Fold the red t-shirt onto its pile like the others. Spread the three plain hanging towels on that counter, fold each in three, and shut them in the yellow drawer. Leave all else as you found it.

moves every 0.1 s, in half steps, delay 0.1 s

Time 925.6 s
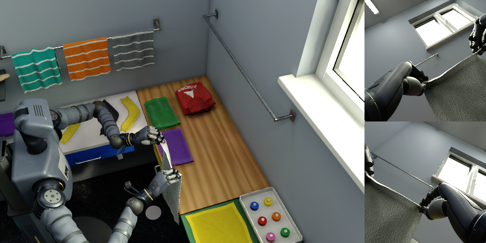C546 R489828484574537556530407523000t516536625i521549625m509551626r487547622l472549609e420828376 L473830533593537497463593501000t515459625i521447626m503451626r488453622l472451609e382849606

hold
hold
hold
hold
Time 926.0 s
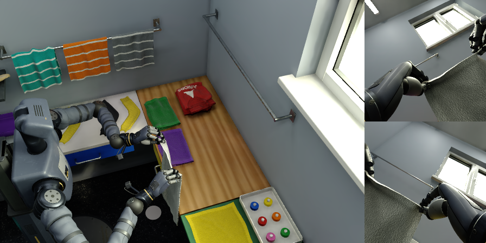C546 R489828484574537556530407523000t516536625i521549625m509551626r487547622l472549609e420828376 L473830533593537497463593501000t515459625i521447626m503451626r488453622l472451609e382849606

hold
hold
hold
hold
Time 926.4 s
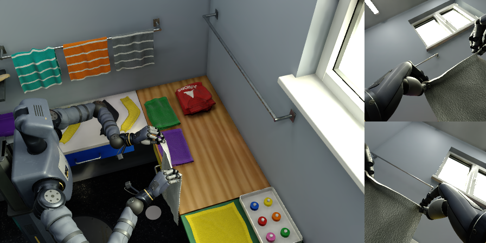C546 R489828484574537556530407523000t516536625i521549625m509551626r487547622l472549609e420828376 L473830533593537497463593501000t515459625i521447626m503451626r488453622l472451609e382849606

hold
hold
hold
hold
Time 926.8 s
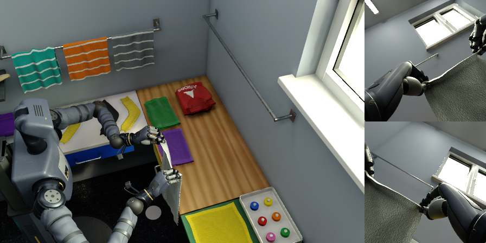C546 R489828484574537556530407523000t516536625i521549625m509551626r487547622l472549609e420828376 L473830533593537497463593501000t515459625i521447626m503451626r488453622l472451609e382849606

hold
hold
hold
hold
